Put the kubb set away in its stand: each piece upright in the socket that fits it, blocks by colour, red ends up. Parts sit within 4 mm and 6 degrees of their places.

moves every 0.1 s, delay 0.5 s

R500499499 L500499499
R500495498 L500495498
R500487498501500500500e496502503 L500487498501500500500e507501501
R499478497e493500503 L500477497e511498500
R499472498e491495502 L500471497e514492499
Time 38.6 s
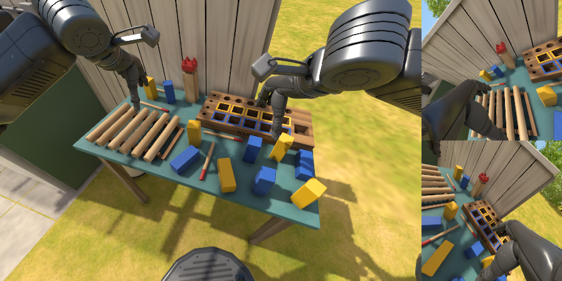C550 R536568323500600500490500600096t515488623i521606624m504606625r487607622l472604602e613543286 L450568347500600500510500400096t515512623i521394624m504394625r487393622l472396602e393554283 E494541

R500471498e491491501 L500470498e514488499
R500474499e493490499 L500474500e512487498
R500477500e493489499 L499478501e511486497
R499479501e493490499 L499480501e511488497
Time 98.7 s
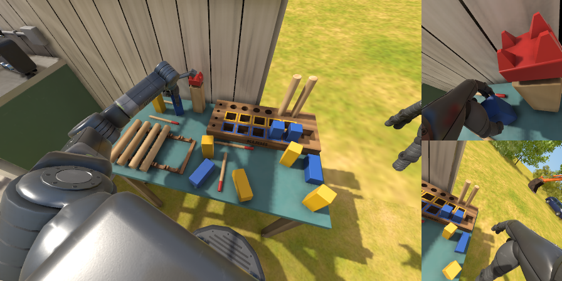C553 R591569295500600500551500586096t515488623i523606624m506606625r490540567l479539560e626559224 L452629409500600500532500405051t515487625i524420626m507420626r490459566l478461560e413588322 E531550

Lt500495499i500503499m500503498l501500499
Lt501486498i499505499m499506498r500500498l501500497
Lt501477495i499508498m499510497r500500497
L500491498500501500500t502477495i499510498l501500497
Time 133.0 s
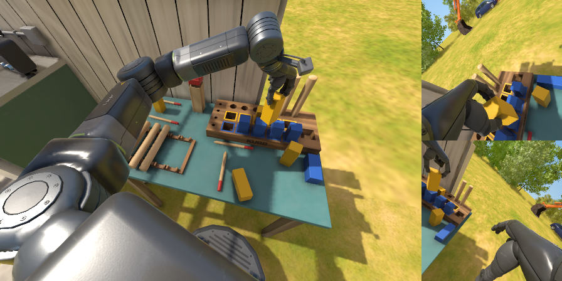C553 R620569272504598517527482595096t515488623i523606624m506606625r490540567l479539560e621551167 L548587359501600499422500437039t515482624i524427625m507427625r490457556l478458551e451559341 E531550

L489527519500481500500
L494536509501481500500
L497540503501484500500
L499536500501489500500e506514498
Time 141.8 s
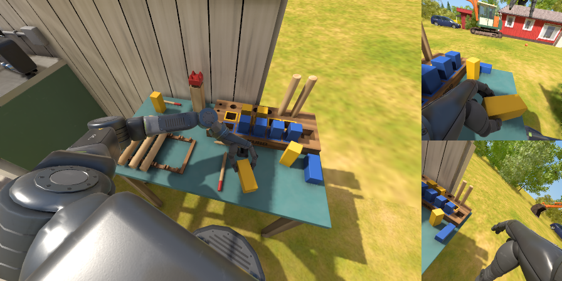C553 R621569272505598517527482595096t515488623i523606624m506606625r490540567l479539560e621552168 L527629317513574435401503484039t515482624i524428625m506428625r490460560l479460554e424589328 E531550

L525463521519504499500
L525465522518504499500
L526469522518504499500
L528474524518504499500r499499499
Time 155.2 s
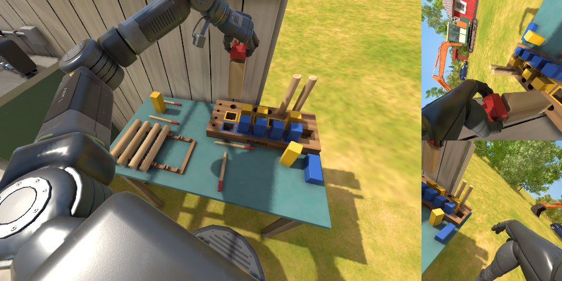C553 R620569272505598517527483595096t515488623i523606624m506606625r490540567l479539560e621552167 L527564390515582555404500526049t515487624i524423625m506423625r490457556l478458551e434547340 E531550

L550500474
L549504475
L549506475
L549506476e544496490
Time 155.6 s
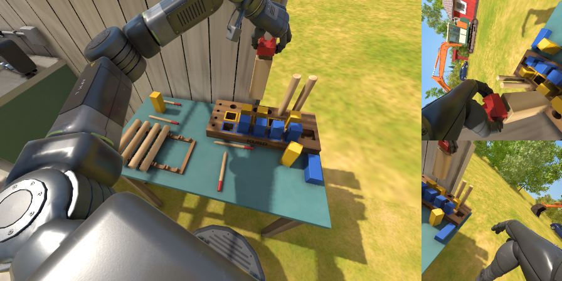C553 R620569272505598517527483595096t515488623i523606624m506606625r490540567l479539560e621552167 L547559381515582555404500526049t515487624i524423625m506423625r490457556l478458551e450542341 E531550

L548508476e543495487
L547509476e545499485
L545515476e543506484
L542525479e540511483
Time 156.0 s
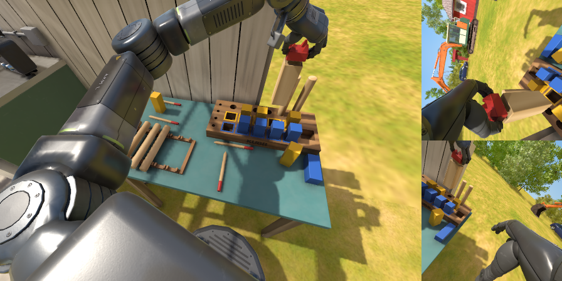C553 R620569272505598517527483595096t515488623i523606624m506606625r490540567l479539560e621552167 L568560371515582555404500526049t515487624i524423625m506423625r490457556l478458551e468541339 E531550

L531532484
L516539491
L503542497
L499536499
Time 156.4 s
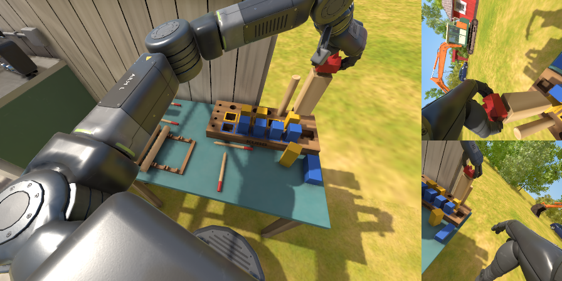C553 R620569272505598517528483595096t515488623i523606624m506606625r490540567l479539560e621552168 L589565361515582555404500526049t515487624i524423625m506423625r490457556l478458551e486541333 E531550

L498524500
L499510499
hold
hold
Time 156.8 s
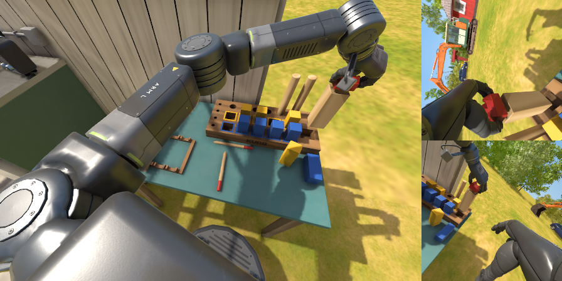C553 R620569272504598517527482595096t515488623i523606624m506606625r490540567l479539560e621552168 L600580355515582555403500526049t515487624i524423625m506423625r490457556l478458551e492548330 E531550

hold
hold
L498498500
L497498500
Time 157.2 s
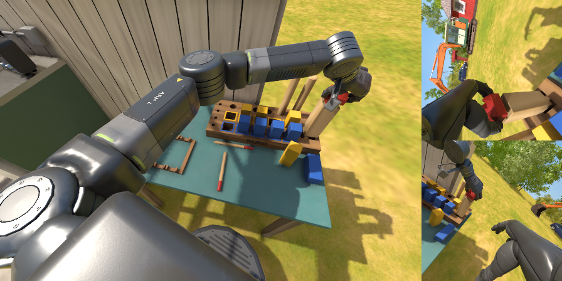C553 R620569272504598517527482595096t515488623i523606624m506606625r490540567l479539560e621552167 L600589355515582556404500526049t515487624i524423625m506423625r490457556l478458551e492552330 E531550

L496498500
hold
L498497499
hold
hold
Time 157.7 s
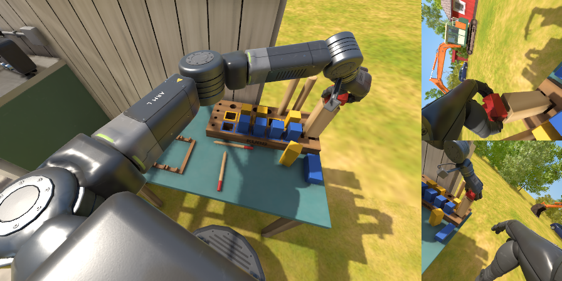C553 R620569272504598517527483595096t515488623i523606624m506606625r490540567l479539560e621552167 L600589355515582556404500526049t515487624i524423625m506423625r490457556l478458551e492552330 E531550

L499501499501499500500
L500504498
L499506498
L499505499501500500500
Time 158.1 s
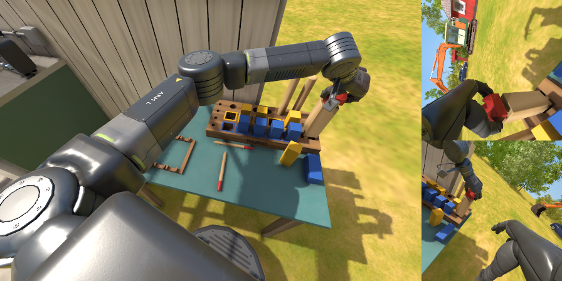C553 R620569272504598517527482595096t515488623i523606624m506606625r490540567l479539560e621552167 L600589355515582556404500526049t515487624i524423625m506423625r490457556l478458551e492552331 E531550

L498506499
L498505499e502500499
L498503499e502499499
Le502498499
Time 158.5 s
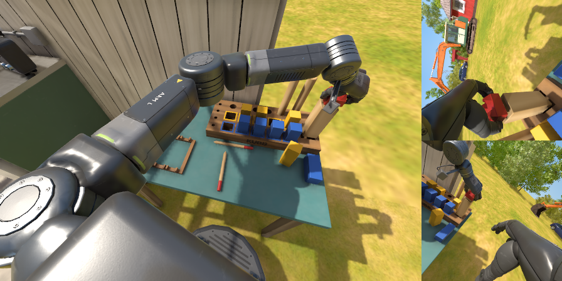C553 R620569272504598517527482595096t515488623i523606624m506606625r490540567l479539560e621552168 L600591355515581556403500526049t515487624i524423625m506423625r490457556l478458551e492553330 E531550

hold
L499497499500500500500
hold
L498500499
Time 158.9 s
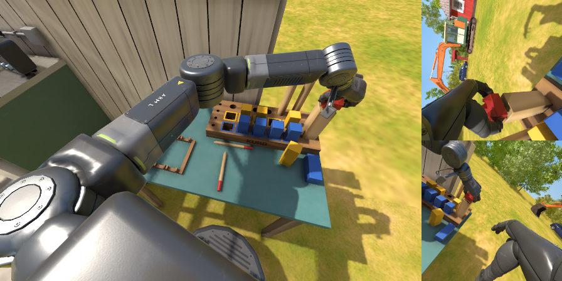C553 R620569272505598517527482595096t515488623i523606624m506606625r490540567l479539560e621552167 L600594355514581557403499525049t515487624i524423625m506423625r490457556l478458551e492554330 E531550

L498504500
L498509500
L499512500
L499513499
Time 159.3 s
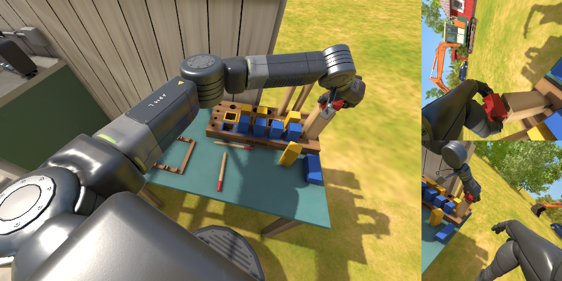C553 R620569272504598517527483595096t515488623i523606624m506606625r490540567l479539560e621552167 L600594355514581557403499525049t515487624i524423625m506423625r490457556l478458551e492554330 E531550

L499513499
L498509499
L498503499
hold
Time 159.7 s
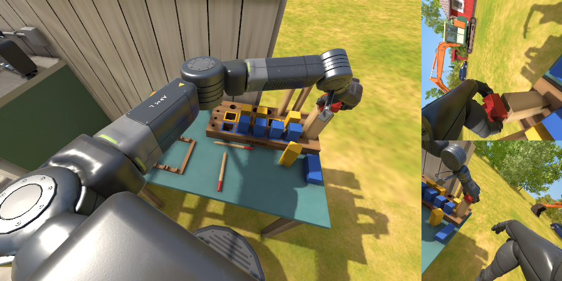C553 R620569272504598517527483595096t515488623i523606624m506606625r490540567l479539560e621552167 L600598356514581557403499525049t515487624i524423625m506423625r490457556l478458551e492556330 E531550

hold
hold
hold
L499499499
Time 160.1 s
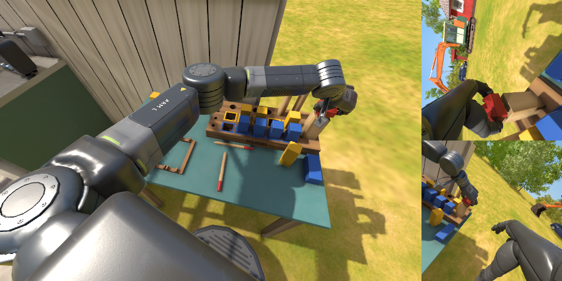C553 R620569272504598517527482595096t515488623i523606624m506606625r490540567l479539560e621552168 L600602355514581557403499525049t515487624i524423625m506423625r490457556l478458551e492559330 E531550

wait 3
Lt500486498i499507499m500507498
L499496499t501500500i500500501m500501500
L498485497t500501500i500499500m500499500
L497474493t500501500i500498500m500498500
L495469480t499501500i500498499m500498500
L492475466t500503500i500495500m500495500r500501502l500501501e494483504
L489487454t500504500i500493500m500493500r500501504l500501503
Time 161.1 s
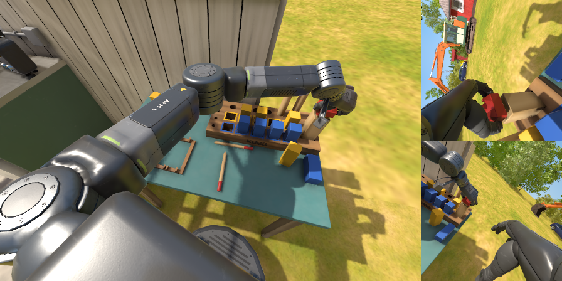C553 R620569272504598517527482595096t515488623i523606624m506606625r490540567l479539560e621552168 L600602355514581557403499525050t514488624i524423625m506423625r490457556l478458551e493559330 E531550

L488501449499501500500l501502506
L489517450t501501500r500501506l501501504
L490530456
L491539462r500500503l500500502
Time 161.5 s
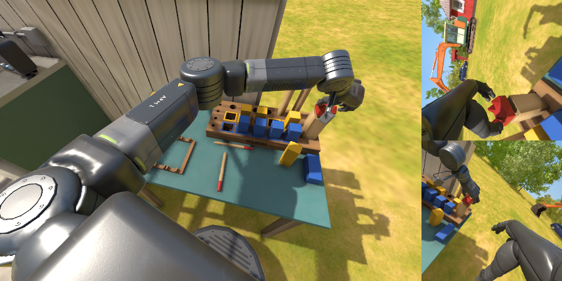C553 R620569272504598517527482595096t515488623i523606624m506606625r490540567l479539560e621552168 L599593350515581557403500526054t514490624i524420625m506420626r490457556l478458551e491553331 E531550

L492544465499501500500r500500502e505524495
L493547469r500500502
L493548471l500500502
L494546473500501500500r500500502
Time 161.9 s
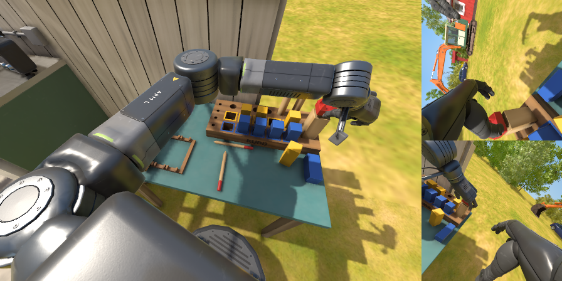C553 R620569272504598517527482595096t515488623i523606624m506606625r490540567l479539560e621552168 L595595330515581556404500526064t515493624i524414625m506414626r490459562l478460556e490555332 E531550

L494544476
L496538483l501501501
L497531492e502517492
L498517498e502507496
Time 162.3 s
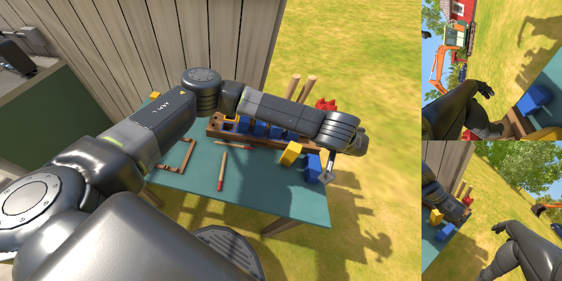C553 R620569272504598517527482595096t515488623i523606624m506606625r490540567l479539560e621552168 L592614316516582555404500527063t515493624i524414625m506414626r490459565l478460557e491567330 E531550

L499506499
hold
hold
hold
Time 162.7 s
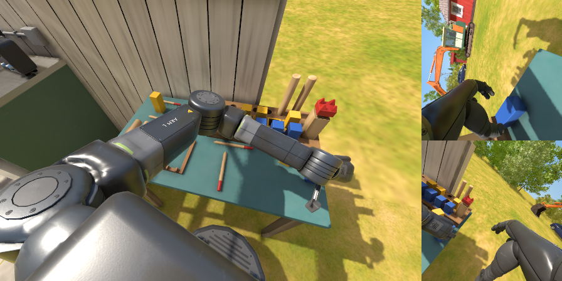C553 R620569272504598517527482595096t515488623i523606624m506606625r490540567l479539560e621552168 L591632308516582555404500528063t515493624i524414625m506414626r490459566l479461559e492578326 E531550

hold
hold
hold
L499498500
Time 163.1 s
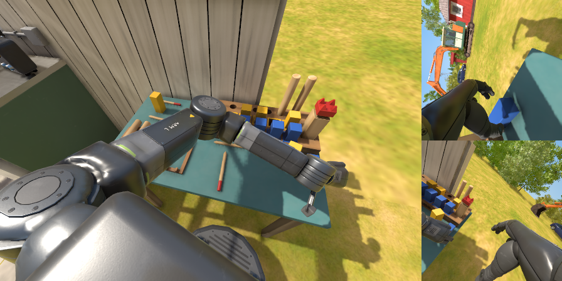C553 R620569272504598517527482595096t515488623i523606624m506606625r490540567l479539560e621552168 L591635307516582555404500528063t515493624i524414625m506414626r490459566l479461560e492578326 E531550

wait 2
L499499500
hold
L500504502t500499500m500501500
L500513506499500500500t500492500i500504500m500504499r500500499l500500499
L501519508t500498500i500502500m500502500r500501500l500500501
L501519509t500494500i500503500m500503500r500500499l500500499
L501516506t500501500i500501500m500500501r499500500l500500501
L500512505t500501500
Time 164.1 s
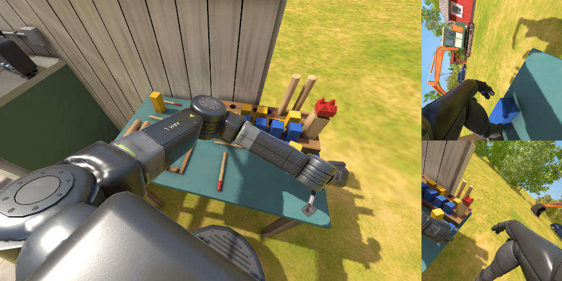C553 R620569272504598517527482595096t515488623i523606624m506606625r490540567l479539560e621552168 L591635308516582555404500528063t515493624i524414625m506414626r490459566l479461560e492579326 E531550

L500507503m500499500
hold
L499500500
hold
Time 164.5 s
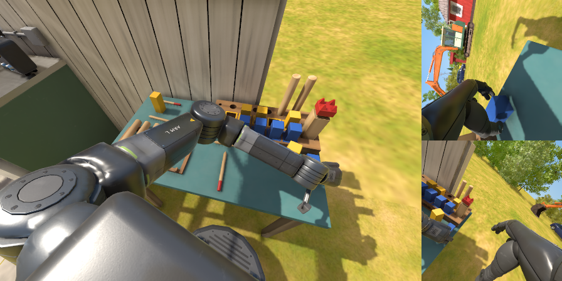C553 R620569272504598517527482595096t515488623i523606624m506606625r490540567l479539560e621552168 L592643311516582555404500528055t515487624i524417625m506417625r490460566l479461559e492583324 E531550

hold
Lt500497500i500503500m500503500
Lt500495500i500505500m500505500
Li500505500m500505500
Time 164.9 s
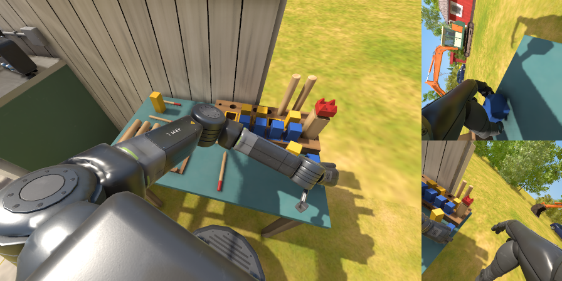C553 R620569272504598517527482595096t515488623i523606624m506606625r490540567l479539560e621552168 L592645312516582555404500528057t515489624i524417625m506416625r490460566l479461560e492584324 E531550

Lt500496500i500505500m500505500
Lt500496500i500505500m500505500
Lt500496500i500505500m500505500
Lt500496500i500505500m500505500
Lt500499500i500501500m500501500
Lt500491499i499504499m500504499r500500499l500500499
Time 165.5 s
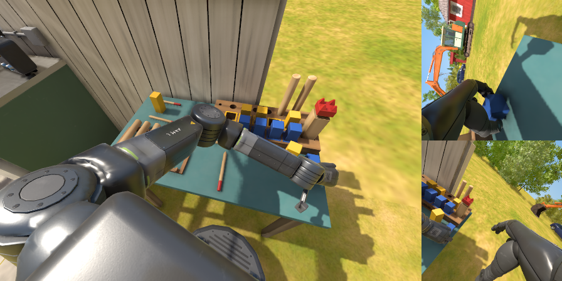C553 R620569272504598517527482595096t515488623i523606624m506606625r490540567l479539560e621552168 L592645312516582555404500528047t515484624i524423626m506422626r490460566l479461560e492584324 E531550

Lt501482496i499507498m500507497r500500497l501500497
L499496500t502477495i499511498m500510497
L499485500r500500497l501499497
L499472500499500499500t502478495i499512498m500511497r500500497l501500497
L499459500496497497500t501478495l501500498e499480509
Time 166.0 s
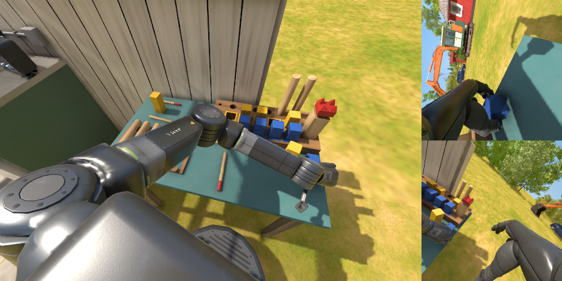C553 R620569272504598517527482595096t515488623i523606624m506606625r490540567l479539560e621552168 L592645312516582555404500528042t515483625i524426626m506426626r490460566l478461560e492584324 E531550

L499452501491493495500r500500497l500500498e497480510
L499448501488490494500e495482510
L498450502487489493500r500499497l500500498e494487508
L496452504487488492500e491489508
